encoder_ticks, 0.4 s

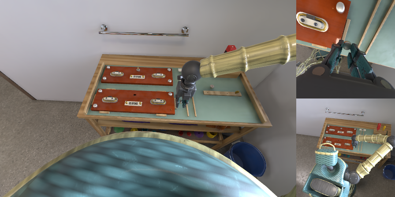R joints 115 33 51 129 -87 -58 78, 539 -72 95, 0 0 -100, 17 -99 0, 23. Torso joints 658. Base. Camera 120 16 695, 55 13 -82, 22 -97 0
3361,2419,2627,3513,1056,1386,2936,23,658,0,0,2048

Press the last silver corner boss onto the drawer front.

3334,2359,2636,3536,1018,1407,3034,0,658,0,0,2048
